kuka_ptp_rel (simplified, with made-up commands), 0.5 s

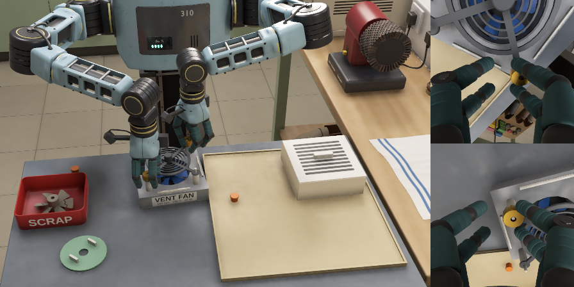R joints 100 29 -102 89 -81 83 69, 503 -100 94, 0 0 -100, -99 16 0, 31, tips 18 -24 131, 19 23 131, -19 23 131, -19 -23 131. L joints 105 23 -104 111 -80 78 -62, 384 19 93, 0 -1 -100, -84 -55 0, 18, tips 18 17 132, 19 -17 131, -19 -17 131, -19 18 131. Torso joints 683. Base. Camera 1542 -83 977, -79 11 -61, 13 99 0

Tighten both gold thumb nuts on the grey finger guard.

R: PTP_REL {A1 1.73, A2 -0.39, A3 1.40, A4 0.48, A5 1.51, A6 2.08, A7 0.92}
R: GRIP(33.7)
R: SET_index({index_x 0.0, index_y 2.9, index_z -0.1})
L: PTP_REL {A1 2.09, A2 0.85, A3 2.28, A4 2.03, A5 2.49, A6 2.12, A7 1.24}
L: GRIP(40.2)
L: SET_thumb({thumb_x 1.8, thumb_y 8.7, thumb_z -0.8})
L: SET_index({index_x 0.0, index_y -9.1, index_z 0.3})
L: SET_middle({middle_x 0.0, middle_y -8.6, middle_z -0.1})
L: SET_ring({ring_x 0.0, ring_y 9.1, ring_z 0.2})
